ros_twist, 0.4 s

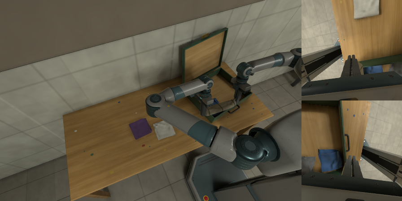R 410 -131 187, -31 0 -95, -95 0 31, 4. L 408 139 187, -31 0 -95, 95 1 -31, 4. Base. Camera 39 616 1168, 52 -16 -84, -35 -94 -4

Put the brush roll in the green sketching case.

right_twist: {linear: {x: 0.001, y: 0.000, z: 0.000}, angular: {x: 0.00, y: 0.00, z: 0.00}}
right_gripper: {position: 0.005}
left_twist: {linear: {x: 0.001, y: 0.000, z: 0.000}, angular: {x: 0.00, y: 0.00, z: 0.00}}
left_gripper: {position: 0.005}
cmd_vel: {linear: {x: 0.004, y: -0.022}, angular: {z: 0.000}}
